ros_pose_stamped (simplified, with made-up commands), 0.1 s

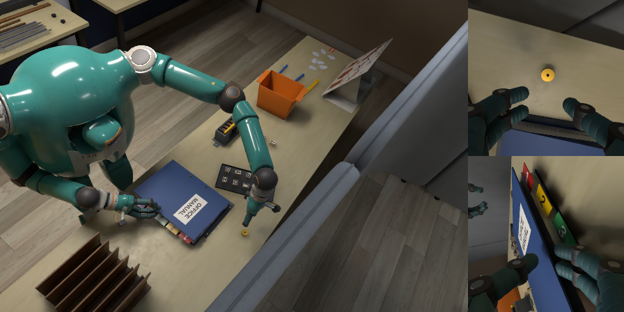R 356 63 59, 47 74 -47, -25 -40 -88, 17, tips 0 -17 145, 12 17 146, -12 17 146. L 605 296 116, 1 -6 -100, 40 -91 6, 37, tips 0 28 146, 12 -27 146, -12 -27 146. Base. Camera 870 -216 1152, -38 49 -78, 65 75 15
right_pose: {position: {x: 0.3556, y: 0.0627, z: 0.0587}, orientation: {x: -0.823, y: 0.240, z: -0.144, w: 0.494}}
right_gripper: {position: 0.0171}
right_thumb: {thumb_x: 0.0000, thumb_y: -0.0171, thumb_z: 0.1454}
right_index: {index_x: 0.0115, index_y: 0.0168, index_z: 0.1462}
right_middle: {middle_x: -0.0115, middle_y: 0.0174, middle_z: 0.1456}
left_pose: {position: {x: 0.6046, y: 0.2964, z: 0.1163}, orientation: {x: 0.978, y: 0.206, z: 0.001, w: 0.029}}
left_gripper: {position: 0.0373}
left_thumb: {thumb_x: 0.0000, thumb_y: 0.0275, thumb_z: 0.1456}
left_index: {index_x: 0.0115, index_y: -0.0268, index_z: 0.1465}
left_middle: {middle_x: -0.0115, middle_y: -0.0268, middle_z: 0.1465}
base: {forward: 0.0000, left: 0.0000, turn_left: 0.000}

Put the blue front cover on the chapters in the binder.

right_pose: {position: {x: 0.3450, y: 0.0460, z: 0.0576}, orientation: {x: -0.827, y: 0.240, z: -0.143, w: 0.487}}
right_gripper: {position: 0.0200}
right_thumb: {thumb_x: 0.0000, thumb_y: -0.0178, thumb_z: 0.1453}
right_index: {index_x: 0.0115, index_y: 0.0166, index_z: 0.1462}
right_middle: {middle_x: -0.0115, middle_y: 0.0216, middle_z: 0.1466}
left_pose: {position: {x: 0.6220, y: 0.2955, z: 0.0843}, orientation: {x: 0.947, y: 0.320, z: 0.001, w: 0.007}}
left_gripper: {position: 0.0377}
left_thumb: {thumb_x: 0.0000, thumb_y: 0.0279, thumb_z: 0.1456}
left_index: {index_x: 0.0115, index_y: -0.0268, index_z: 0.1462}
left_middle: {middle_x: -0.0115, middle_y: -0.0268, middle_z: 0.1462}
base: {forward: 0.0000, left: 0.0002, turn_left: 0.000}
